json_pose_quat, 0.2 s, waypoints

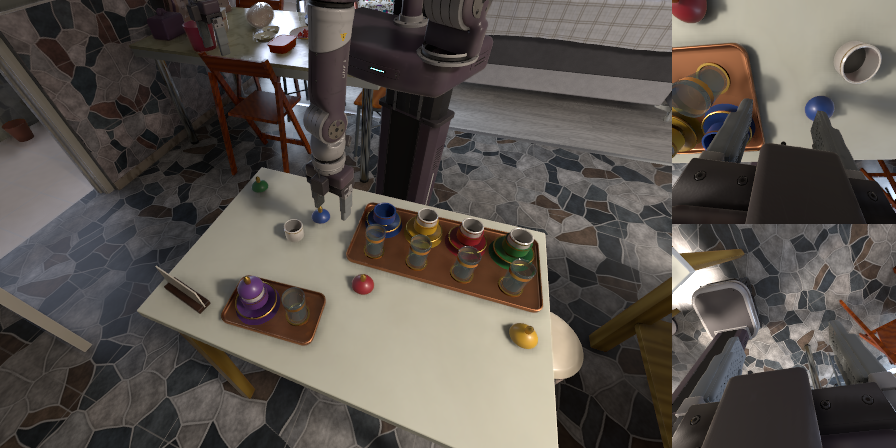R 278 -474 1098, 0 0 -100, 0 -100 0, 94. L 388 153 910, -1 0 -100, 19 -98 -1, 66. Base. Camera 733 551 1433, -44 -50 -74, -72 69 -4
{"right": {"position": [0.278, -0.474, 1.098], "rotation": [0.001, -1.000, 0.000, 0.001], "gripper": 0.094}, "left": {"position": [0.388, 0.153, 0.910], "rotation": [0.002, -0.995, -0.097, 0.007], "gripper": 0.066}, "base": [0.000, 0.000, 0.000]}

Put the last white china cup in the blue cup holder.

{"left": {"position": [0.425, 0.114, 0.906], "rotation": [-0.001, -1.000, -0.023, 0.005]}}
